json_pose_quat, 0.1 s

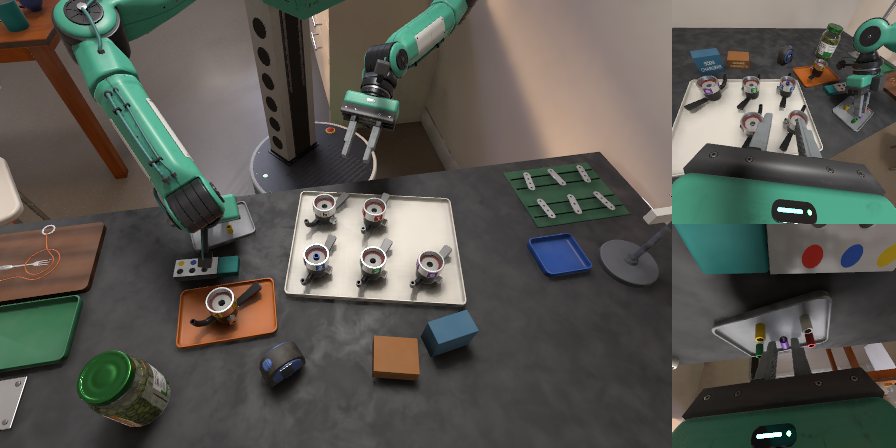R 370 -653 26, -48 30 -82, -53 -85 0, 21. L 552 -400 150, 31 -81 -50, -93 -37 1, 34. Camera 902 -853 655, -41 46 -79, 74 67 0
{"right": {"position": [0.370, -0.653, 0.026], "rotation": [0.082, -0.917, 0.265, 0.287], "gripper": 0.021}, "left": {"position": [0.552, -0.400, 0.150], "rotation": [0.283, 0.717, -0.487, 0.411], "gripper": 0.034}}

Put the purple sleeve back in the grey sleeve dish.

{"right": {"position": [0.369, -0.653, 0.026], "rotation": [0.086, -0.912, 0.264, 0.302]}, "left": {"position": [0.552, -0.400, 0.149]}}
